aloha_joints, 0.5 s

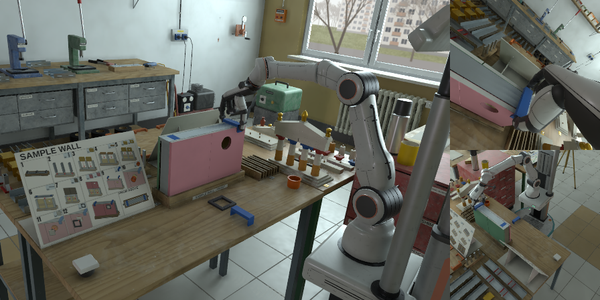R joints 14 19 79 -10 53 -24, 742 -141 266, 0 -3 -100, 99 -12 0, 57, tips 20 13 176, 20 119 177, 9 64 89, -14 61 80, -31 59 73. Torso joints 393. Base. Camera -182 1142 759, 55 -75 -36, -78 -62 9
[0.247, 0.333, 1.374, -0.173, 0.921, -0.415, 0.42, 0.020, 0.013, 0.176, 0.020, 0.119, 0.177, 0.009, 0.064, 0.089, -0.014, 0.061, 0.080, -0.031, 0.059, 0.073, 0.393, 0.000, 0.000, 0.000]

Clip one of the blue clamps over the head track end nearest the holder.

[0.248, 0.339, 1.348, -0.184, 0.956, -0.425, 0.31, 0.024, 0.060, 0.168, 0.026, 0.073, 0.168, 0.009, 0.063, 0.089, -0.015, 0.061, 0.080, -0.030, 0.059, 0.073, 0.394, 0.000, 0.000, 0.000]
